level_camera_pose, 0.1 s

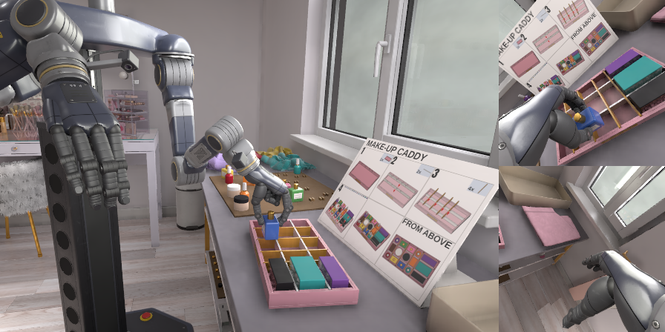R -196 131 410, 0 100 0, 68 0 -73, 96, tips 15 -12 123, 21 106 124, 4 106 125, -13 107 122, -28 104 102. L 59 310 721, 0 100 0, -99 0 -11, 29, tips 15 -24 124, 23 -69 125, 6 -69 125, -10 -43 56, -22 -42 51. Base. Camera 1143, 1 24 97, 100 -2 0
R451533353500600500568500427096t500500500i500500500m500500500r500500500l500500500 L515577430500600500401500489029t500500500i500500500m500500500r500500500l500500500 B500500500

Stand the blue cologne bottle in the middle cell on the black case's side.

L514579427500600500401500489014t501487497i499505499m500506498r500501501
